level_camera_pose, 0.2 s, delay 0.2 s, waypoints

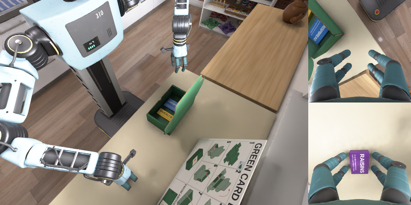R -158 687 75, 0 100 0, 78 0 -63, 57, tips 18 -37 131, 19 36 131, -19 37 131, -19 -36 131. L 99 590 586, 3 99 -14, -20 14 97, 39, tips 19 28 131, 19 -28 131, -19 -27 131, -19 28 131. Base. Camera 1443, -4 85 53, 100 5 0
R461672269500600500578500437057t500500500i500500500m500500500r500500500 L525648397503599486480514597039t500500500i500500500m500500500r500500500 B500500500

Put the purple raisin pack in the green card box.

R461672269500600500578500438046t500507500i500493500m500493500r500507500 L525648397502599487480513597039t500501500m500499500
